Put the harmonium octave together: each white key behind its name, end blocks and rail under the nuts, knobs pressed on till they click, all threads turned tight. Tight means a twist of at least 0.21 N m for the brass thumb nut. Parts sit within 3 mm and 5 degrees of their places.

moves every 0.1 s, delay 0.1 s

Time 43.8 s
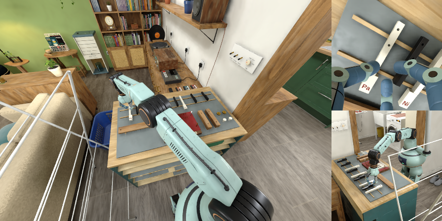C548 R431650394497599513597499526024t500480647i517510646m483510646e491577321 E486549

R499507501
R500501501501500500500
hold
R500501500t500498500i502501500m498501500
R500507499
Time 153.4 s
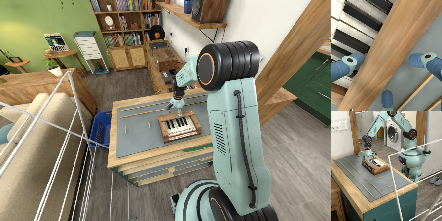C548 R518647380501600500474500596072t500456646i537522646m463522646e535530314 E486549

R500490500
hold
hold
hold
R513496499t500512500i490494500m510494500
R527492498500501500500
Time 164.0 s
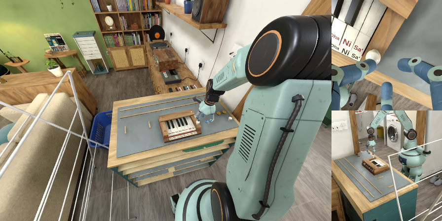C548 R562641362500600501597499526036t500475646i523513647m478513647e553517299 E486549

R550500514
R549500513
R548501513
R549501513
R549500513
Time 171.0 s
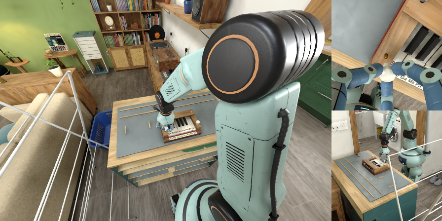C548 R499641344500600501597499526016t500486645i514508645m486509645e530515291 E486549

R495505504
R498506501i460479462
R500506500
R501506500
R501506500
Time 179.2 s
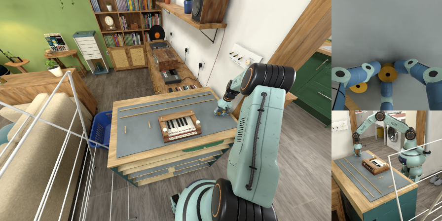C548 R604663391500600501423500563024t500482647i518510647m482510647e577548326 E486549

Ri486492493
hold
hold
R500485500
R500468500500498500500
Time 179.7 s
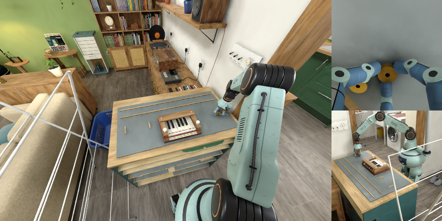C548 R604663391500600501423500563022t500482646i517510646m483509646e577548326 E486549

R498455500500490500500
R494452499500480500500
R483460498500469500500
R472472497499462500500
R466486497499459500500
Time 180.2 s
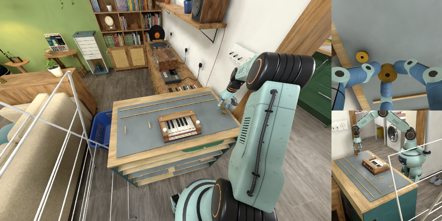C548 R600641391500600501408500538022t500482646i517510646m483509646e572537319 E486549

R465495497500458500500
R465499496500458500500
R466500496500458500500
R466500496500459500500
R464500496500459500500
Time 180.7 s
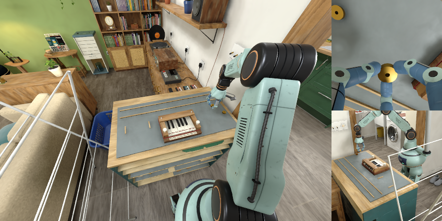C548 R581638389500600501408501461022t500482646i517510646m483509646e563531315 E486549

R461500495500459500500
R458500495500460500500
R453500495500467500500
R450501494500476500500
R457503495500487500500
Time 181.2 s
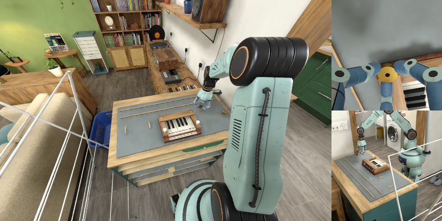C548 R558638386501600501458501409022t500482646i517510646m483509646e552527313 E486549

R468506496m515494494
R483505498
hold
R500500500
R501500500500500501500
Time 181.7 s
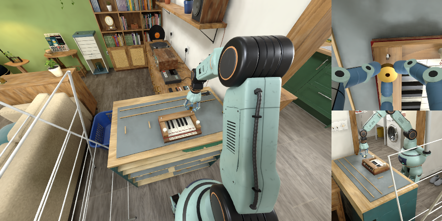C548 R544640384501600501469501405022t500482646i517510646m483510647e546527312 E486549

hold
R500500500
R500501500m514492493
R504505500
R508508501
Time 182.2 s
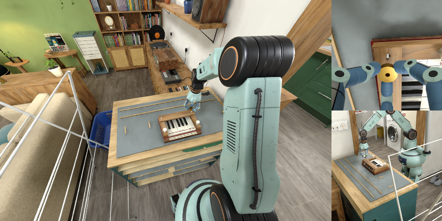C548 R544640384500600501469501405022t500482646i517510646m483510647e546527312 E486549

R506508501
R502507500
R500507499
R500507500
R500506500
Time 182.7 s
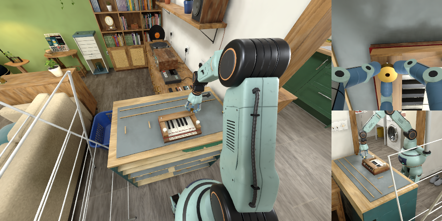C548 R546644384500600501469501405022t500482646i517510646m483509647e547529314 E486549

R500506500
hold
hold
R500501500500511500500t500511495i485492493m516493492
R500501500500524500500t500512494i484492492m517492491
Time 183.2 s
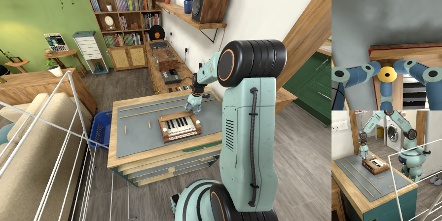C548 R546646384500600501469501405022t500482646i517509646m483509646e547529315 E486549

R500501499500537500500
R500501499500547500500
R500500499500551500500
R500500499500551500500
R500501499500551500500
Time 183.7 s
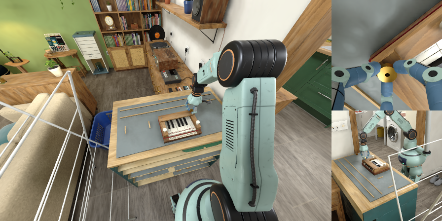C548 R546646384500600501414501449022t500482646i517509646m483510646e547529315 E486549

R500500499500552500500
R500500499500552500500
R499500499500551501500
R499500499500552501500
R499500499500552500500
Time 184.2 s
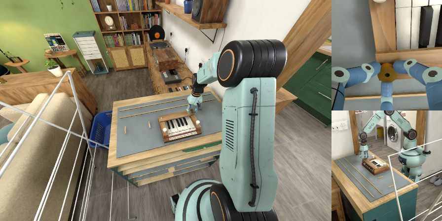C548 R546646384501600501409500543022t500482646i517509646m483509646e547529315 E486549

R499500499500552500500
R499500500500551500500
R499500500500552500500
R499500500500552501500
R499500500500551501500
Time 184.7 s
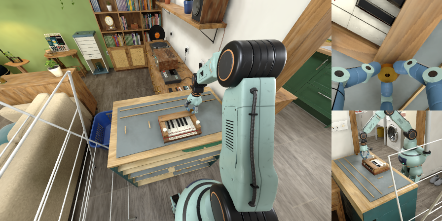C548 R546646384501600501486499599022t500482646i517509646m483510646e547529315 E486549

R499500500500552500500
R499500500500552500500
R499500500501552500500
R500500500501552500500
R500500500500552500500
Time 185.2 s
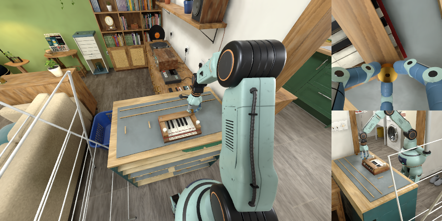C548 R546646384501600501574499568022t500482645i517510646m483510646e547529315 E486549

R500500501500552500500
R500500501500551500500
R500500500500552501500m516490491
R500500500501552500500
R500500500501552500500
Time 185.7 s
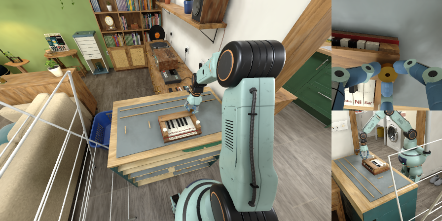C548 R546646384500600501597500476022t500482645i517509646m483510646e547530315 E486549

R500500500500552500500
R500500500500552500500
R500500500500548500500
R500500500500530500500
hold
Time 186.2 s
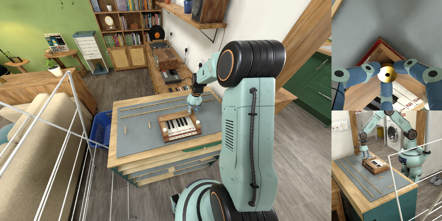C548 R546646384501600501537501407022t500482646i517509646m483509646e547530315 E486549

hold
hold
R500500500500499500500t500506497i491496496m509495496
R500500500500496500500t500499500i499500500m501500500
R500500500500485500500t500498500i502501500m498501500
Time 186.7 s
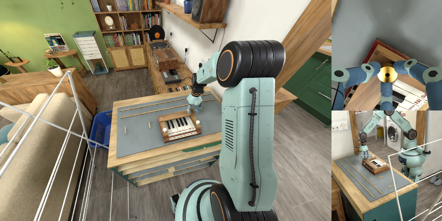C548 R546646384501600501529500404023t500482646i517510646m483509646e547530315 E486549

R500500500500472500500t500497500i503502500m497502500
R500500500500460500500
R500500500500452500500i502500500
R499500499500449500500t500498500i501500500m499501500
R499500499500448500500
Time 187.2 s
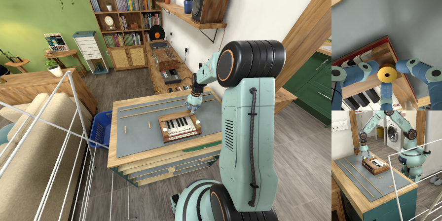C548 R546646384501600501582500443030t500478646i521511646m480511646e547530315 E486549

R500500500500449500500t500498501
R500500500500448500500i500501500
R500500500499449500500
R500500500499449500500
R500500500500449500500
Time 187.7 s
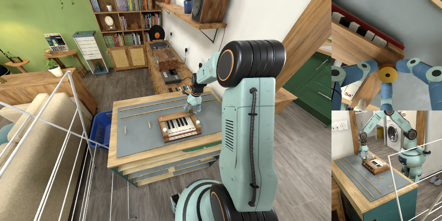C548 R546646384501600501593499536032t500476647i521512646m479512646e547530315 E486549

R501500499500448500500
R501500499500449500500
R500500500500449500500
R500500500500449500500
R500500500500449500500
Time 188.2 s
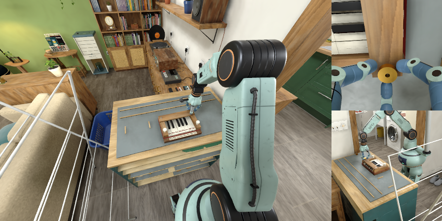C548 R546646384500600501522499598032t500476647i521512646m479512646e547529315 E486549

R501500500500449500500
R501500500500448499500
R500500500500448499500
R500500501499448500500
R500500501499448500500
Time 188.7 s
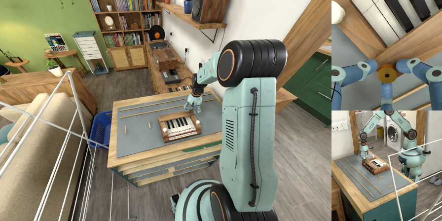C548 R546646384501600501431500573032t500476647i521512646m479512646e547529315 E486549

R500500500500449500500
R500500500500448500500
R500500500500449500500
R500500500500449500500
R500500500500448500500
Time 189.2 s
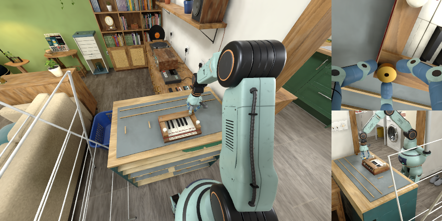C548 R546646384500600501401500484032t500476647i521512646m479512646e547530315 E486549

R500500500500449499500
R500500501500449499500
R500500501500449500500
R500500500500452500500
R500500500500470500500
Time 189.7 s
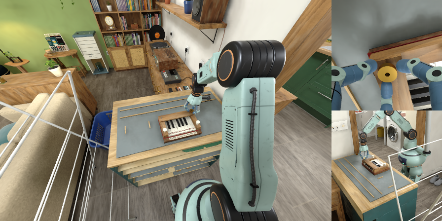C548 R546646385501600501458501409032t500476647i521512646m479512646e547530315 E486549

hold
hold
hold
Rt500505500i496497500m504498500
hold
Rt500505500i496497500m504498500
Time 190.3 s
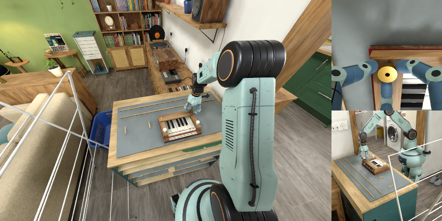C548 R546646385501600501474501403028t500478647i519511647m481511647e547530315 E486549

R500500500500501500500t500505500i500500499m501500500
R500500500500503500500t500503498i496498498m504498498
R500500500500506500500t500508496i489494495m510494495
R500500499500516500500t500511494i484491492m515491492
R500500499500528500500t500508496i488493494m511493494
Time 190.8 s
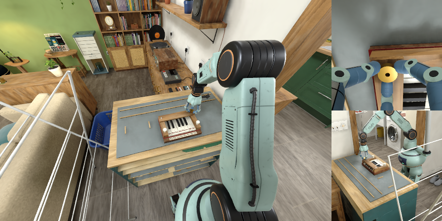C548 R546646384501600501466501406023t500482646i518510646m483510646e547530315 E486549

R500500500500539500500i488494495
R500500500500547500500m511494495
R500500499500551500500t500509496
R500500499500552500500t500511495i486493493m513492493
R500500499500551500500t500512494i485493492m515491492
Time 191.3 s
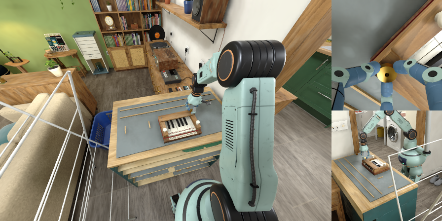C548 R546647384501600501408501461023t500481646i517509646m483510646e547530315 E486549

R500500499500551500500i484492492
R500500499500552500500
R500500499500552500500t500512495m516492492
R500500499501551500500
R500500500501551500500
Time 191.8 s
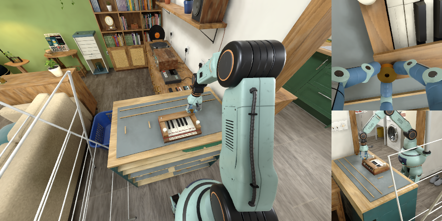C548 R546647384501600501411500545022t500482646i516510646m483509646e547530315 E486549

R499499500500552501500
R499500500500551501500
R499500500500551500500
R499500500500551500500
R499500500500551500500
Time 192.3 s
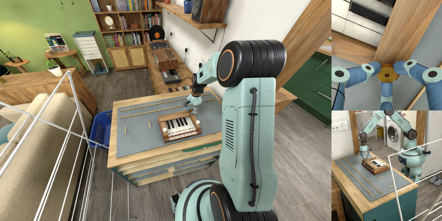C548 R546647384501600501497499600022t500482646i516510646m483510646e547530315 E486549

R500500500500551500500
R499500500500552500500
R499500500501551500500
R500500500501551500500
R500500500500551500500
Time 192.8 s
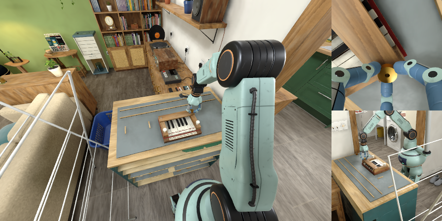C548 R546647384501600501575499566022t500482646i516510646m483510646e547530315 E486549

R500500500500551500500
R500500500500551500500
R500500500500551500500
R500500500501551500500
R500500500501552500500
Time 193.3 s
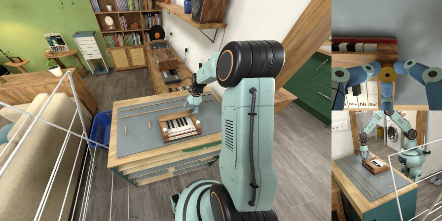C548 R546647384501600501594499467022t500482646i517510646m483510646e547530315 E486549

R500500500500551500500
R500500500500551501500
R500500500500548500500
R500500500500530500500
hold
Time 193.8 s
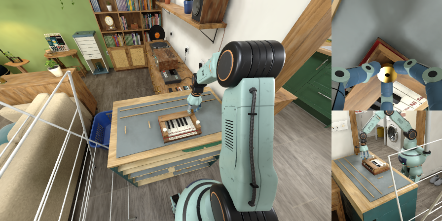C548 R546647384501600501532500405022t500482646i517510646m483510646e547530315 E486549

hold
R500500500500500500500
Rt500509496i488493494m512493494
R500500500500499500500t500503499i496498498m504497498
R500500500500496500500t500499500i501501500m499501500
R500500500500484500500t500497500i503502500m497502500
R500500500500472500500t500496500m497502500
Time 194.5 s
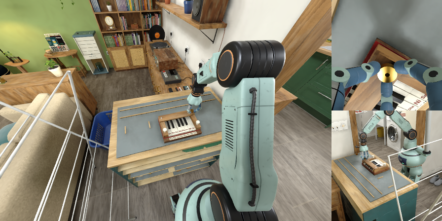C548 R546647385500600501531501405024t500481646i518510646m482510646e547530316 E486549

R499500500500460500500i502501500
R499500499500452500500
R500500499500450500500t500499500i501500500
R500500500500449500500t500499500i501500500
R500500500500449500500t500499500
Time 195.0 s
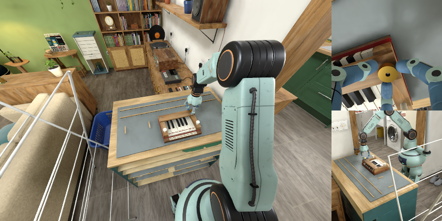C548 R546647384500600501588500452031t500477646i520512646m479512646e547530315 E486549

R500500500500448500500t500499500
R500500500500448500500
R500500500500448500500
R500500499500449500500
R500499499500449500500
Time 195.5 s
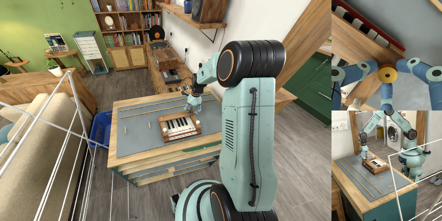C548 R546647384500600501589499546032t500476646i521512646m479512646e547530315 E486549

R501499500500449499500
R501500500500449499500
R500500500499448500500
R500500500499448500500
R500500500500449500500
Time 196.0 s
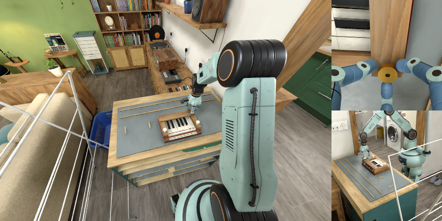C548 R546646384501600501512499599032t500476646i521512646m479512646e547529315 E486549

R500500500500449500500
R501500500500449500500
R501500501500448500500
R500500501500448500500
R500500500500449499500
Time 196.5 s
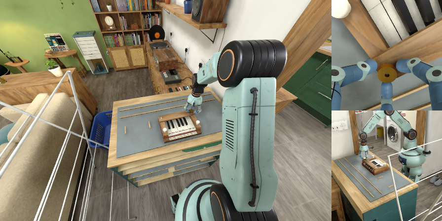C548 R546646384500600501424500565032t500476646i521512646m479512646e547529315 E486549

R500500500500449499500
R500500500500449500500
R500500500499448500500
R500500500500449500500
R500500501500448500500
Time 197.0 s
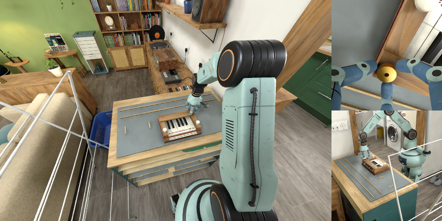C548 R546646384501600501403501474032t500476646i521512646m479512646e547530315 E486549

R500500500500448500500
R500500500500448500500
R500500500500452500500
R500500500500470500500
hold
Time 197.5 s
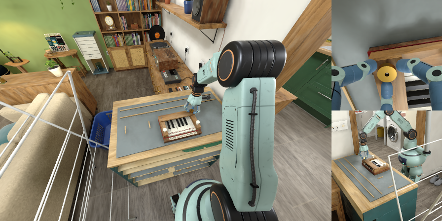C548 R546646384500600501466501406032t500476646i521512646m479512646e547530315 E486549

hold
R500500500500500500500
hold
Rt500505500i496498500m504498500
hold
Rt500505500i496498500m504498500
R500500500500501500500i496498500m504497500
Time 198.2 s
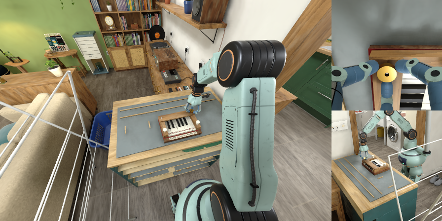C548 R546646384500600501475501403027t500479647i519511647m482511647e547530315 E486549

Rt500503499i497498499m503498499
R500500500500502500500t500507496i491495495m509494495
R500500500500506500500t500512494i485491491m515491491
R500500500500516500500t500513494i484491491m516490491
R500500500500528500500
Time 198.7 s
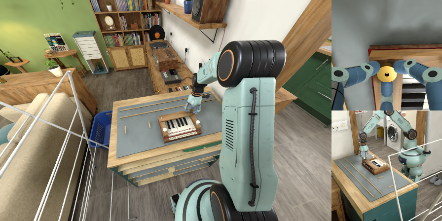C548 R546647384500600501470501405023t500481646i517509646m483510646e547530315 E486549

R500500500500540500500m515491492
R500500500500548500500
R500500500500550500500
R500499500500551500500
R500499499500552500500
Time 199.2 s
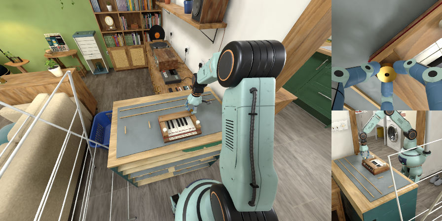C548 R546647384500600501413501451022t500481646i517509646m484510646e547530315 E486549

R500500499500551500500
R500500499500551500500
R500500499500551500500
R500500499500551500500
R500500499500551500500
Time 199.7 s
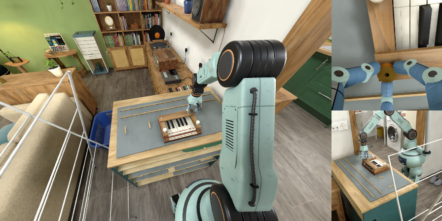C548 R546647384501600501411500545022t500481646i517509646m484510646e547530315 E486549

R500499499500552500500
R499499499500552500500
R499500500500551500500
R499500500500552501500
R499499499501551501500
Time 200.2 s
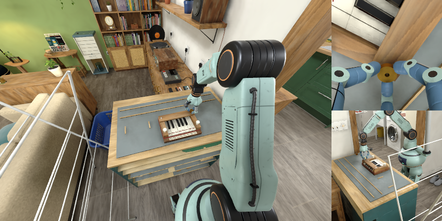C548 R546647384501600501487500599022t500482646i517510646m484510646e547530315 E486549

R499500500501551500500t500511495i485492492m515489491
R499500500500551500500
R499499500500552500500
R500500500500552500500
R499500500500551500500
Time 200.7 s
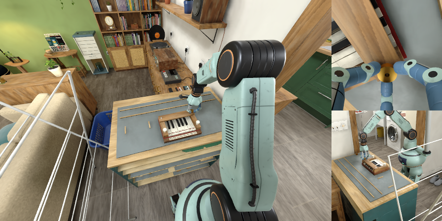C548 R546647384501600501574499567022t500482646i516510646m483510646e547530315 E486549

R499499500500551500500
R500500500501551500500
R500500500501552500500
R500499500500552500500
R500500500500552501500
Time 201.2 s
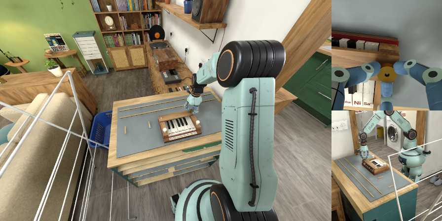C548 R546647384501600501597499477022t500482646i516510646m483509646e547530315 E486549

R500500500501551500500i485491492m516491491
R500499500500551500500
R500500500500547500500
R500500500500529500500
R500499500500511500500
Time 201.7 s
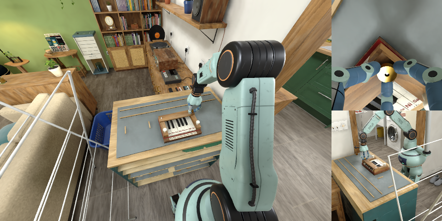C548 R546647384500600501537501407022t500482646i517509646m484510646e547530315 E486549

hold
hold
R500500500500498500500t500509496i488494494m511492494
R500500500500495500500t500503499i496498498m504497498
R500499500500485500500t500499500i501500500m499501500
